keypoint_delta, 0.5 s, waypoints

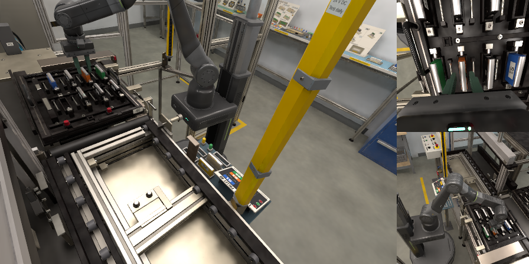R -448 453 833, 0 100 0, -76 0 -66, 30. Base. Camera 686, 9 67 74, 99 -13 0

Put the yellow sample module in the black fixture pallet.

R584467452505500504496500496 B500500500
